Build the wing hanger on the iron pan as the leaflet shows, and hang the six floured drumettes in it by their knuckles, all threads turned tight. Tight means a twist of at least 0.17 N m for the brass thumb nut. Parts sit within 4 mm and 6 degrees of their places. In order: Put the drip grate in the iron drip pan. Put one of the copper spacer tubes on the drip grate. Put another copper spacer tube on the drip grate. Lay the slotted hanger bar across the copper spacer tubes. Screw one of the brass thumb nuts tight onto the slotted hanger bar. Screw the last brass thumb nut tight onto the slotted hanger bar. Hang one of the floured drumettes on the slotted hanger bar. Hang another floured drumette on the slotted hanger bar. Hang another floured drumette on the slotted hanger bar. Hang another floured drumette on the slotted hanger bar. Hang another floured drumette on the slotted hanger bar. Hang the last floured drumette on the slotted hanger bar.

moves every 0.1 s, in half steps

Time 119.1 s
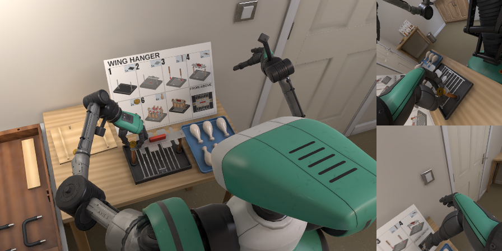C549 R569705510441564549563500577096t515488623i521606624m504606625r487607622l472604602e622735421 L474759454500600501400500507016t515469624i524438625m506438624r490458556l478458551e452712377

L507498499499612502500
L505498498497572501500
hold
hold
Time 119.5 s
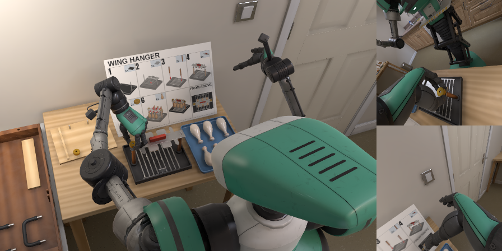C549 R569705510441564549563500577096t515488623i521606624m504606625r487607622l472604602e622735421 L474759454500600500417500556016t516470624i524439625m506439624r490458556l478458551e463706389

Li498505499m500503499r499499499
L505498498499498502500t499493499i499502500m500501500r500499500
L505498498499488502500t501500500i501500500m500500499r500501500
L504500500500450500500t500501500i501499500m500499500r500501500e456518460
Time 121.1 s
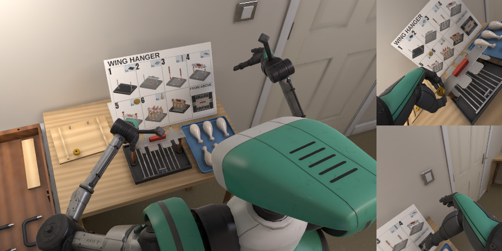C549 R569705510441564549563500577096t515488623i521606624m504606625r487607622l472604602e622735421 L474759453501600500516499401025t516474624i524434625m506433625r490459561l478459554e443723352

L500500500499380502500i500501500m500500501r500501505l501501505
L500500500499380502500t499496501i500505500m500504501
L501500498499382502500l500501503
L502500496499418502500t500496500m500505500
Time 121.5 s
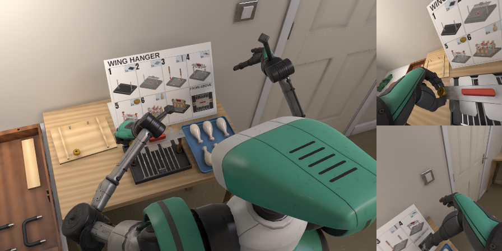C549 R569705510441564549563500577096t515488623i521606624m504606625r487607622l472604602e622735422 L474759453501600501583500444021t515472625i524436626m506436626r490460566l479461559e455730365

Li500502499m500501499
L498500499497526501500t502492497i499505498m500503498r500500498l500500499e480490487
L500500500497574501500t503487496i498508497m500504497r500500497l501500497
L498500499499600502500
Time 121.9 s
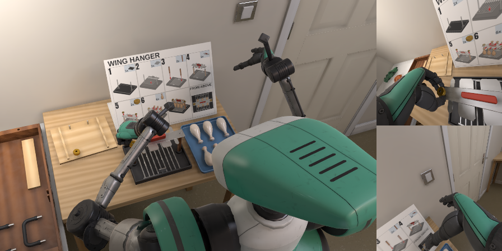C549 R569705510440564549563500577096t515488623i521606624m504606625r487607622l472604602e622735422 L474759453500600500579500438018t514470624i524436625m506438624r490460565l479461558e454729364

L500498500500608500500t502488497i499508498m500504499r500500497l501499497
L500498500500608500500t500488497m500504499r500500497e445464438
L501498503500606500500r500500497l500500498
L502498501501574498500t498488497r500500497l500500498
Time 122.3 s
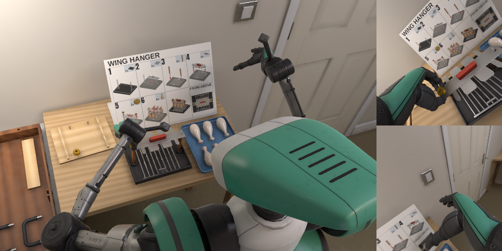C549 R569705510440564549563500577096t515488623i521606624m504606625r487607622l472604602e622735421 L474759453499600499517499402018t517469624i524435626m506439624r490460561l479460555e443723353

L502498501501536498500l500500498
Lt497488496m500502499r500499497l500499498
hold
Lt496488496i499512496r500499498l500499498
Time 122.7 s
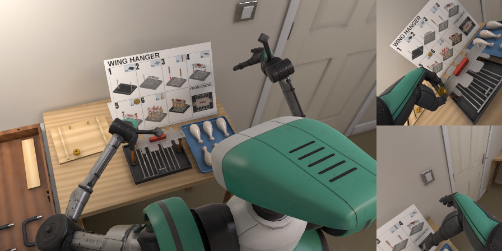C549 R569705510441564549563500577096t515488623i521606624m504606625r487607622l472604602e622735421 L473759454499600500502500400019t517470624i523433626m506440624r490459558l479460553e442721351

Lt497481494i499515495m500504498r499499499l500499499
Lt498472489i498520493m499509496
L504498502t498471488r500499499
Lt498471488i498521493r500499499
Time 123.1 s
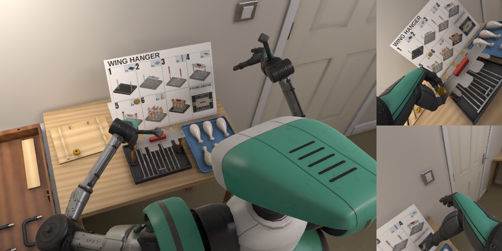C549 R569705510441564549563500577096t515488623i521606624m504606625r487607622l472604602e622735421 L473759454500600500502500400017t516470624i523434626m506442623r490458557l478459552e442721351

Ll500500499
L504498502500500500500
L504498502500510500500
L504500502500536500500
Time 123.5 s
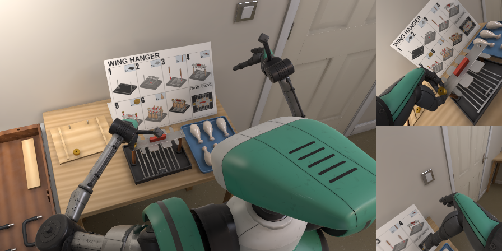C549 R569705510441564549563500577096t515488623i521606624m504606625r487607622l472604602e622735421 L473759454499600500501500400016t515469624i524434626m505442623r490458556l478459551e442721351

L506500501498562499500
L507500499498574499500t499471488i498522492m500504499r500499500
L512500499498578499500t505472489i498521493m500505498
L515500497498578499500t509480492
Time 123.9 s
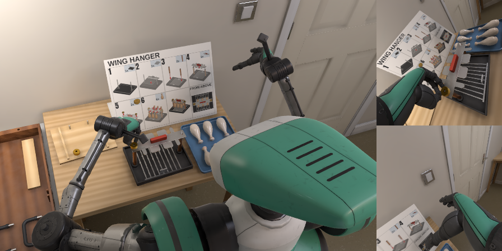C549 R568705510441564549563500577096t515488623i521606624m504606625r487607622l472604602e622735421 L473760455499600501458500409000t512452618i523441625m505444623r490457556l478459551e441719353

L510498494498576499500t506491496i498512496m500506497
L504498493498574499500i499508498m500508497
L501500494497574501500t503495498i499506498
L501500494497574501500t502497500i499505498m500506498
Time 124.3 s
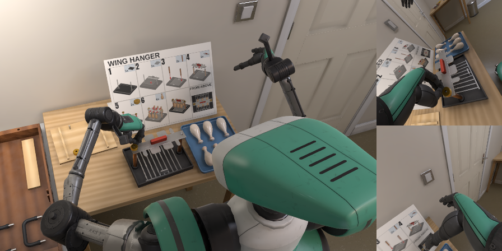C549 R569705510441564549563500577096t515488623i521606624m504606625r487607622l472604602e622735421 L474759455500600501419500442000t515450618i522447624m506445623r490457556l478459551e444718361

L501500494497564501500t501500501i500504499m500504499r500500499
L499500493498538499500t501504503i500503500m500502500
Lt500507503i501502500m500501500
Lt500508503i500501500m500500501
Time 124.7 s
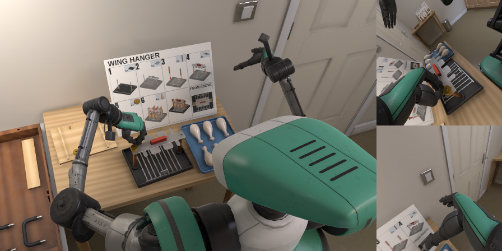C549 R569705510440564549563500577096t515488623i521606624m504606625r487607622l472604602e622735421 L475759455501600501405501468000t515453620i523446625m506445624r490457556l478459551e447717367

Lt500508503i501500500m500499501r500500501l501500501
Lt500507502r500501503l501501502
Li500499500m500498500r500501504l501501503
Lt500505502i500496501m500497501r500502509l501502508
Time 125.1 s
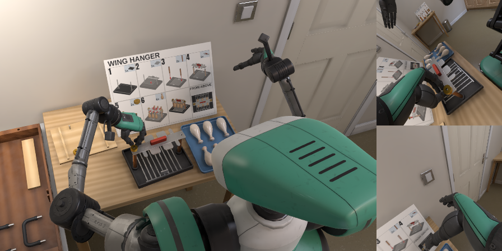C549 R569705510440564549563500577096t515488623i521606624m504606625r487607622l472604602e622735421 L475759454501600501405501468002t515461623i524445625m506444625r490458558l479459552e447717367

Lt500506502i500493501m500495501r500502507
L497502496499500502500t500510501i500487500m500491500
Lt500512500i500485499m500488500r500500502l500500502
Li500490500
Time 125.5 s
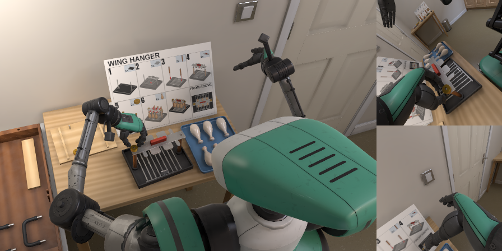C549 R569705510440564549563500577096t515488623i521606624m504606625r487607622l472604602e622735421 L474759454500600500405500468022t515471624i523432625m506435625r490460565l479461559e447717367

Li500497500
hold
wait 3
L501500498
L502500496
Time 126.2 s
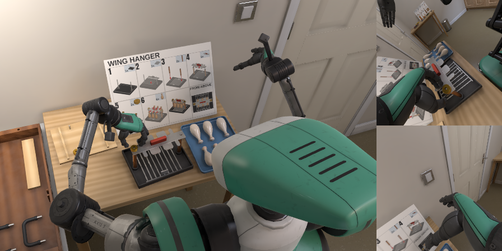C549 R569705510441564549563500577096t515488623i521606624m504606625r487607622l472604602e622735421 L474759454500600500405500468032t515476624i523429625m506430625r490460566l479461560e447717367

L503500490
L504500484
L507500479
L507500479500498500500i500499500
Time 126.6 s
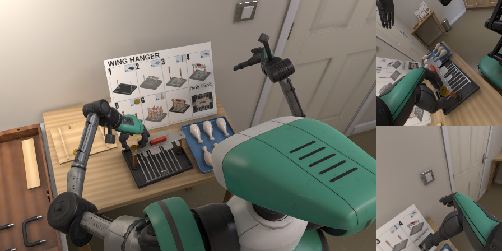C549 R569705510440564549563500577096t515488623i521606624m504606625r487607622l472604602e622735421 L475759451500600500405500468032t515476624i523429625m506430625r490460566l479461560e446718364

L504500484500484500500i500501500
L503500490500466500500t500499500i500502500m500501500
L502500496500440500500t500496499i500501500m500502499l500500499e475498450
L501500498500420500500t501491499i500503500m500504499r500500497l500500498
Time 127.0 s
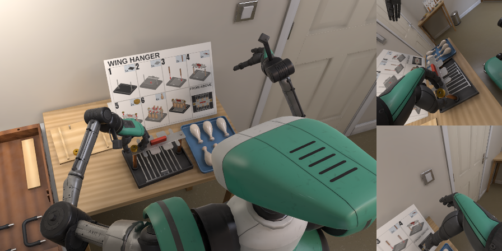C549 R569705510440564549563500577096t515488623i521606624m504606625r487607622l472604602e622735421 L476759449500600500415500447029t515475624i523431625m506431625r490460566l479461560e443718357

L498500499500410500500t501487497i500504499m500506498l501500497
L500500500500414500500t501488497i499505499r500500497
L502498501501442498500t499504501i500499501m500498501r500500502l500500502
Lt500507502r500500502l500500502
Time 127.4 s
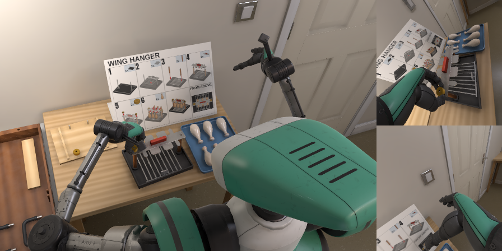C549 R569705510440564549563500577096t515488623i521606624m504606625r487607622l472604602e622735421 L476759448500600500454500411020t515469623i523435625m506434624r490460563l479461557e439718349

Lt500508502
Lt500503501r500500501l500500501
hold
Lt500499499
L500500500t500499499i500500499
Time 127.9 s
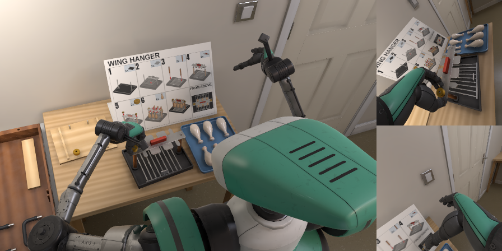C549 R569705510441564549563500577096t515488623i521606624m504606625r487607622l472604602e622735421 L476759449500600500456500410028t515475625i523432626m506432625r490460566l479461560e439718348

L500502500
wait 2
L498500499
hold
Lm501500500
hold
L499496502
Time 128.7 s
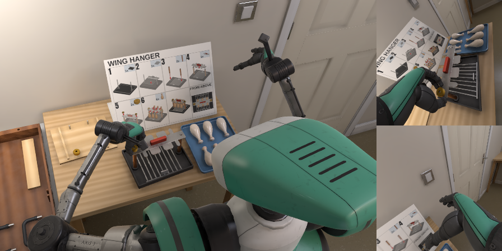C549 R569705510440564549563500577096t515488623i521606624m504606625r487607622l472604602e622735421 L476759449500600500456500410027t515475624i523432625m507432625r490460566l479461560e439718348

Lt500495500i500503500m500505500
L501496503500498500500t500490500i500509500
Lt500496500m499505500
L502498501500500500500t500501500i500503500m500505500
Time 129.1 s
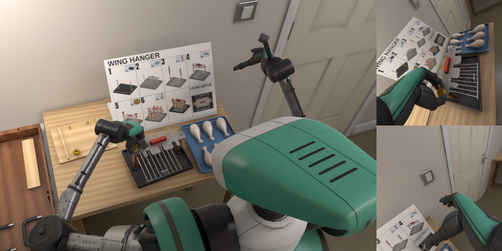C549 R569705510440564549563500577096t515488623i521606624m504606625r487607622l472604602e622735421 L476759449500600500457500410019t515471625i524438625m506436625r490460566l479461560e439718349

L500500500t501493498m500503499
Lt502480494i499505498m500507497r500500498l500500498
Lt503471489i498510496m499511494r500500497l501500497
Lt502477492i499508497m499509496
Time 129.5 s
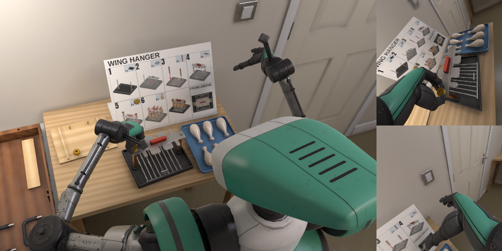C549 R569705510440564549563500577096t515488623i521606624m504606625r487607622l472604602e622735421 L476759449500600500456500410016t515469624i523439625m506437625r490460564l479461558e439718349

L502498501500510500500t502479493r500500497l501499497
L502498501500524500500r500500497
L502498501500536500500m500510496l500500498
L502498501500540500500t501478492i498509497r500500497l500500498
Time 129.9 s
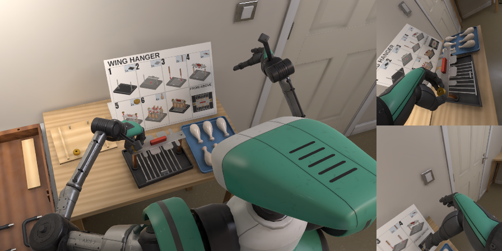C549 R569705510441564549563500577096t515488623i521606624m504606625r487607622l472604602e622735421 L476759449500600500442500419015t517469624i524439624m506438625r491460561l479460555e439718350

L502498501500532500500t501475491i498510497m500511495l500500498
Lt500472488i498512496m500512494r500499497l500499498
L502498501500506500500t499471487m500512494l500499498
Li498513495r499499498
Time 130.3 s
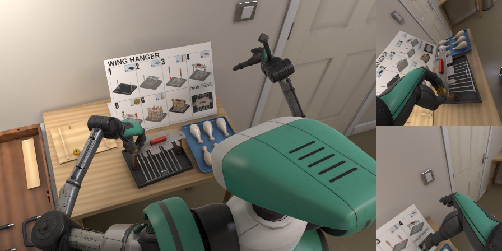C549 R569705510441564549563500577096t515488623i521606624m504606625r487607622l472604602e622735421 L475759449500600500433500426014t519468624i524439625m506438625r491459558l479459552e440718352

Lt498472488l500499499
L504498500500502500500
L504498500500514500500t497472488r500499499l500499499
L504498500500524500500
L504498500500520500500
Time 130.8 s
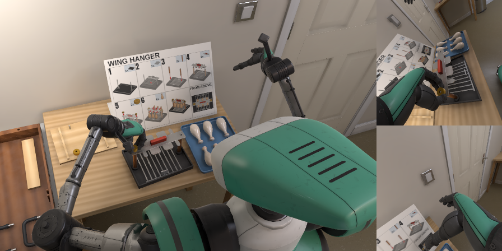C549 R569705510441564549563500577096t515488623i521606624m504606625r487607622l472604602e622735421 L475759449500600500427500431014t518468624i524439625m506438624r490458556l478458551e441718353

hold
Lt496471488r500499499
hold
hold
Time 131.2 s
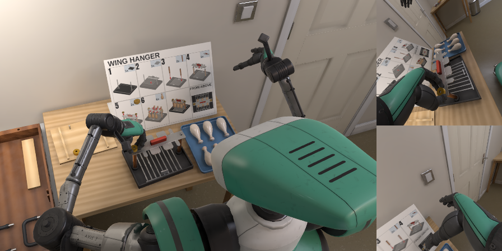C549 R569705510441564549563500577096t515488623i521606624m504606625r487607622l472604602e622735421 L475759449500600500425500434014t518468624i524439624m506438624r490457556l478458551e441718354

L504498500500520500500
L504498500500536500500t495471488i498512496
L504498500500532500500
hold
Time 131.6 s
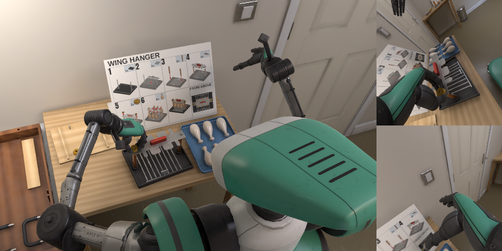C549 R569705510441564549563500577096t515488623i521606624m504606625r487607622l472604602e622735421 L476759449500600500415500447015t518469624i524439625m506438624r490457555l478458551e442718357

hold
L504498500
hold
L504498500500512500500
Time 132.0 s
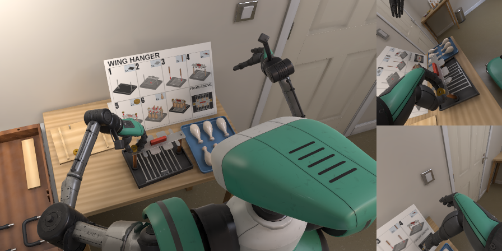C549 R569705510441564549563500577096t515488623i521606624m504606625r487607622l472604602e622735421 L476759449500600500414500448014t517469624i524440625m506438624r490457555l478458551e442718357

L504498500500530500500t494471487i498511496m499511495
L504498500500534500500
L505498503500522500500
L505498503
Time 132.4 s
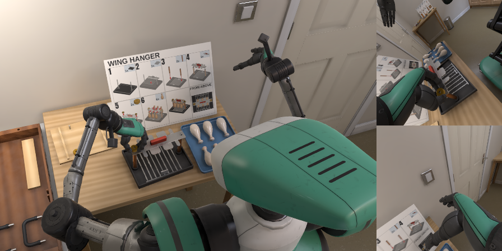C549 R569705510441564549563500577096t515488623i521606624m504606625r487607622l472604602e622735421 L476759449500600500407500463014t517469624i523440625m505439624r490457555l478458551e444718361

hold
hold
L505498503500520500500
L505498503500534500500t493471488m501512495
L505498503500528500500
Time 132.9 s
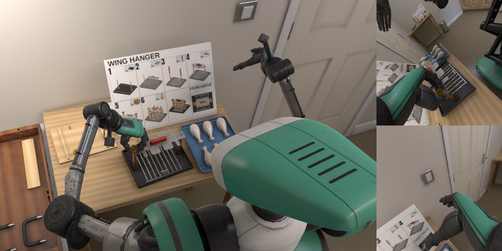C549 R569705510441564549563500577096t515488623i521606624m504606625r487607622l472604602e622735421 L476759448500600500403500474013t517468624i523441624m505438624r490457555l478458551e445717364

hold
L504498505500504500500
Lt492471487i499508497
hold
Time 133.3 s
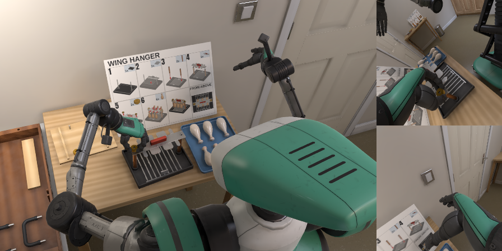C549 R569705510441564549563500577096t515488623i521606624m504606625r487607622l472604602e622735421 L476759448500600500402500479014t517469624i524442624m507438625r490457555l478458551e446717365

L504498505500510500500
L504498505500528500500
L504498505500532500500
Lt491471487i498507497
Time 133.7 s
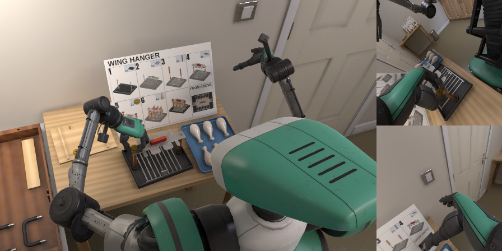C549 R569705510441564549563500577096t515488623i521606624m504606625r487607622l472604602e622735421 L475759448500600500400500492013t517468624i524442624m507438625r490457555l478458551e448716369

L507498504
hold
hold
L507498504500520500500t490471487
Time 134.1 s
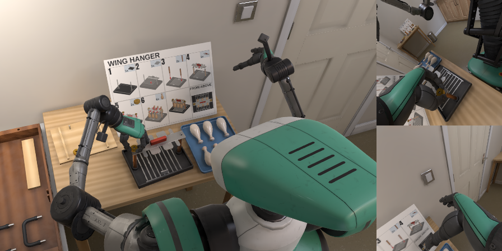C549 R568705510441564549563500577096t515488623i521606624m504606625r487607622l472604602e622735421 L475759448500600500400500494014t517468624i524442624m507438625r490457555l478458551e448716369

L507498504500534500500
L507498504500530500500
hold
hold
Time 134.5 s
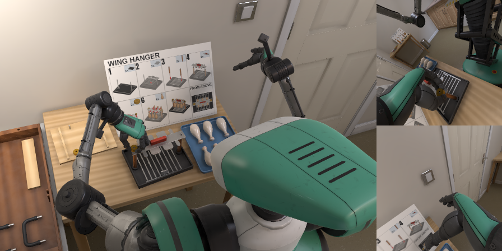C549 R568705510441564549563500577096t515488623i521606624m504606625r487607622l472604602e622735421 L475759448500600500400500509014t517469624i524442624m507438625r490457555l478458551e450715373

hold
L507498504500520500500
L507498504500534500500
L509498505500530500500
